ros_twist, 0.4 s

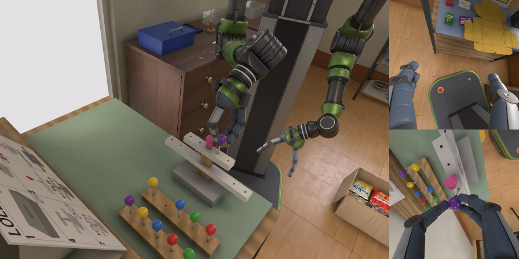R 548 -125 1009, 28 -1 -96, -75 63 -22, 17, tips 0 -18 145, 12 16 147, -12 16 147. L 255 83 705, 44 -33 -83, -38 -91 16, 126, tips 0 75 145, 12 -74 147, -12 -74 147. Base. Camera 1063 -89 1455, -74 -16 -65, -29 95 10

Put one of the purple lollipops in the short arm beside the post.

right_twist: {linear: {x: 0.000, y: 0.000, z: 0.000}, angular: {x: 0.00, y: 0.00, z: 0.00}}
right_gripper: {position: 0.033}
right_thumb: {thumb_x: 0.000, thumb_y: -0.027, thumb_z: 0.001}
right_index: {index_x: 0.000, index_y: 0.028, index_z: 0.001}
right_middle: {middle_x: 0.000, middle_y: 0.026, middle_z: 0.001}
left_twist: {linear: {x: 0.000, y: 0.000, z: 0.000}, angular: {x: 0.00, y: 0.00, z: 0.00}}
left_gripper: {position: 0.126}
left_thumb: {thumb_x: 0.000, thumb_y: 0.000, thumb_z: 0.000}
left_index: {index_x: 0.000, index_y: 0.000, index_z: 0.000}
left_middle: {middle_x: 0.000, middle_y: 0.000, middle_z: 0.000}
cmd_vel: {linear: {x: 0.000, y: 0.000}, angular: {z: 0.000}}
